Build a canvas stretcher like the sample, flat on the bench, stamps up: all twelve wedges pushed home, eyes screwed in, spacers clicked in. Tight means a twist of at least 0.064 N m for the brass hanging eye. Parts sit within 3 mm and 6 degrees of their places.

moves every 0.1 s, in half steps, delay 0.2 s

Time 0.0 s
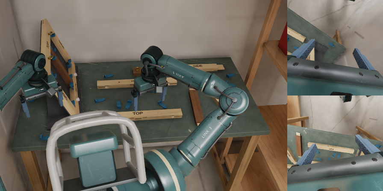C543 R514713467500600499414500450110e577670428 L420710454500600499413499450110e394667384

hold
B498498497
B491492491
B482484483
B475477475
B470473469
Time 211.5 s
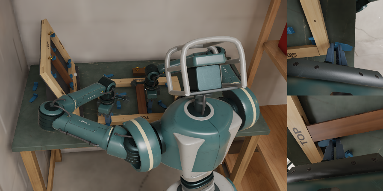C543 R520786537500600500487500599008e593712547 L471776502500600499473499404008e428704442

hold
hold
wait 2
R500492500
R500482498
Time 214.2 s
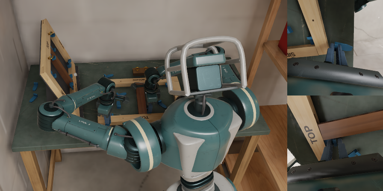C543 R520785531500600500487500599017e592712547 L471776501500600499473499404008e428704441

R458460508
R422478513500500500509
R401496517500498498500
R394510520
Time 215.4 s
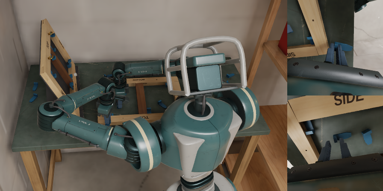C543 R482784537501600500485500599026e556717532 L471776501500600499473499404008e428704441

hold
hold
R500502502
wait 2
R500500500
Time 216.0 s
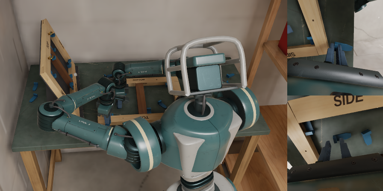C543 R481784537500600501485499599026e556717532 L471776501500600499473499404008e428704441

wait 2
R500510500
R500520500
R500522500
R500520500
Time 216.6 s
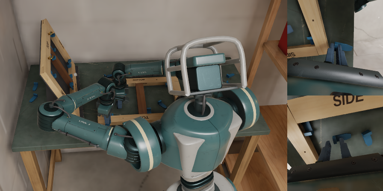C543 R481786538500600501485499599026e556717532 L471776501500600499473499404008e428704441

hold
R500504500
R500502500500502500474
hold
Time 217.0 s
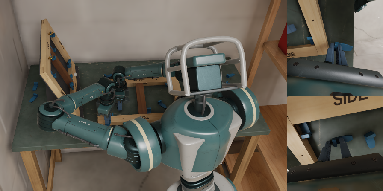C543 R481789538500600501485499599026e556720531 L471775501500600499473499404008e428704441

R500502498498500500500
hold
R500504500
hold
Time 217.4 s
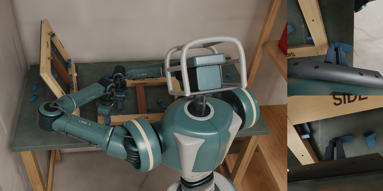C543 R481789538500600500485500599008e555720531 L471776501500600499473499404008e428704441

R502500500
R506478503
R512456511 L502500502
R536454534 L515500517500494500500
R562466557 L530500534500488500500
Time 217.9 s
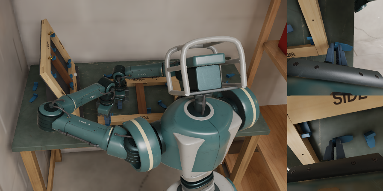C543 R482787538501600500485500599008e556719532 L471776501500600499473499404008e428704441

R578478570500502500500 L548502556500484500500e531492569
R582486571e574484537 L561502571500478500500
R583488573e573482531 L564502578500476500500
R582490573 L566502578502476500500
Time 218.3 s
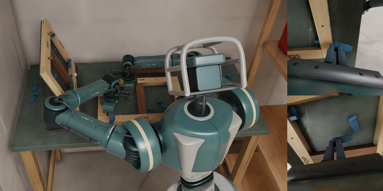C543 R494779549500600501486499599008e568714540 L477776509500600499481499402008e432704451

R578500568 L566504578502476500500
R568510558500502500500 L563506573500478500500
R542522537 L553516561500480500500
R515532515 L539526548502484498500
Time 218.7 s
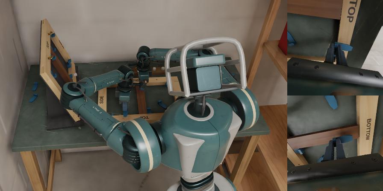C543 R511778565500600500486500599008e584711546 L492776526499600499499499400008e445704470

R504534503500500498500 L521532527
R500532500 L506532509502498500500
R498530500 L500530502
R498528500 L498530500
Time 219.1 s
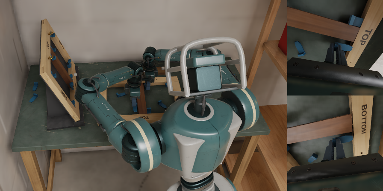C543 R517784570501600500487500599008e588715546 L501782536500600499511499401008e455708479

R500518500 L500528498
L500524498
L500514500
hold
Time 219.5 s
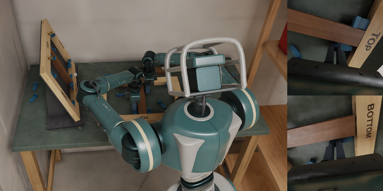C543 R517789569501600500487500599008e587717546 L501788536499600499511499401008e455712480

hold
R500492500 L500494500
R500482502 L500482498
R497478506 L503478496
R495482507 L505482495
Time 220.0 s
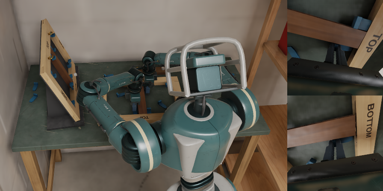C543 R517788569501600500487500599008e587717546 L501789536499600499511499401008e455712480

R497490507 L503492494
R499498506 L501498494
R499500506 L501500494
R499500504 L501500494
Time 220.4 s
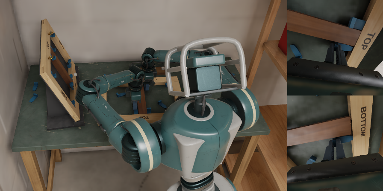C543 R516785571501600500487500599008e586716546 L502786535499600499511499401008e455710480

R500500502
hold
hold
R498500510 L500502488
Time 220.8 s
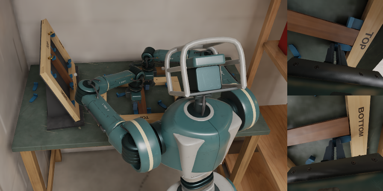C543 R516785572501600500487500599008e586716546 L502785534499600499511499401008e454710479

R498500520 L502502478
R498500520500500502500 L502500480
R499500516 L500500488
L501502494
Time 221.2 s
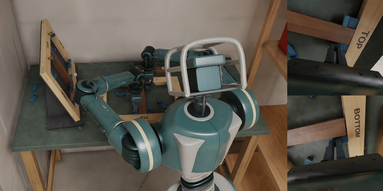C543 R516785574501600500487500599008e584716546 L502785531499600499511499401008e453710478

R500500502500500498510 L500502498500500500510
R500500502500500498509 L500502498500500500509
hold
R500500500
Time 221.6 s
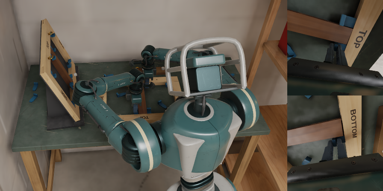C543 R516785576501600500487500599017e584717545 L502785530499600499511499401014e452709477

R500496500 L500498500
R502476500 L500478500e500480498
R507454503500502500500 L497458504500494500500
R539456510500512500500 L486458520500466500500
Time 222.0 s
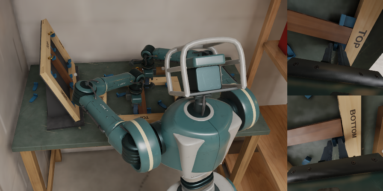C543 R516784576501600500487500599017e583716545 L502785530499600499511499401017e452709477

R573470520500520500509 L472470539500434498509
R595488527500526500500 L465486552500414498500
R602500528500528500500 L462500558500406500500
R604504529500528500500 L460508557500404500500
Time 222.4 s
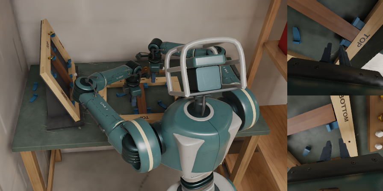C543 R527776580501600500498500600026e592712547 L498777536500600499544499410026e452705477

R606506529500530500500 L458510557500402500500
R604506529498530500500 L459510555500404500500
R604504529498528500500e572498488 L458510557500402502500
R603504526500528500500e568496485 L460510557500404502500
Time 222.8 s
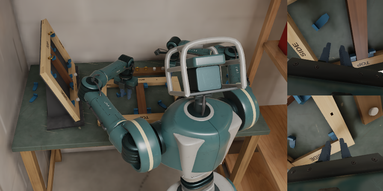C543 R547776585500600501517499599026e612711547 L491778547500600499589499455026e457707481

R604504529500530500500e565500482 L461512554502408500500
R606504529500528500500e561502479 L472522539502434500500
R604504529500528498500e553502480 L484532521500464502500
R604504529498528498500 L492522509500484502500
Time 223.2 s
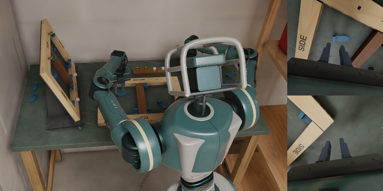C543 R573778592500600500541500591026e628711544 L481781560500600499594500533026e466712487

R605506527498528500500 L497508504
R607506527500530500500 L500502502502500500500
R604504529500530500500
R604504529500528500500
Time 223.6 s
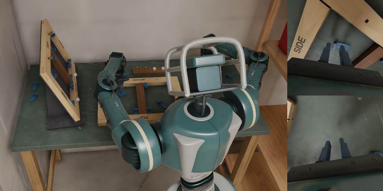C543 R596778599500600499560500580026e639712539 L479785562500600499590501543026e471716489

R602504528500528498500
R604506529500528498500
R599508525500528500500
R572520518502520500500
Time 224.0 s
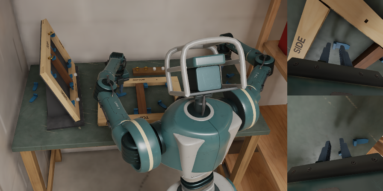C543 R619779606501600499577500564026e645714536 L479785562499600499590501543026e470716489

R540530512502510498500
R517520505500504498500
R504506501
hold
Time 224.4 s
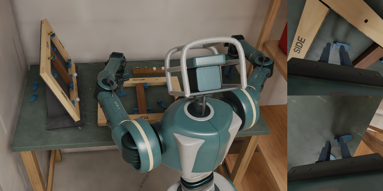C543 R633784609500600499584500554026e645716536 L480785562499600499590501543026e470716489

hold
hold
R498510502 L500510500
R498520500 L500520500
R500524500 L498524500500498500500
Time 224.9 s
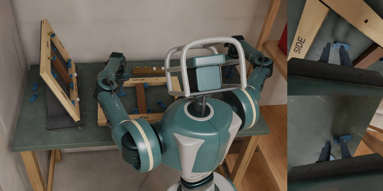C543 R633784609501600499584500554026e645716536 L479785563500600499590501543026e470716489

R500520500500498500474 L498520500500498500474
R500510500 L498512500
R500504500
hold
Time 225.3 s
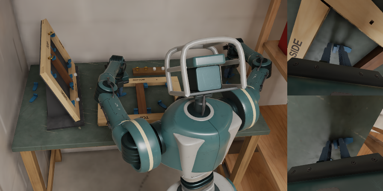C543 R633789609501600499584500555018e644718536 L479789562500600499590501544018e471718489

hold
hold
R500498500 L500500500
R500474500 L500480498500504500500
R500448500 L497458493500516500500
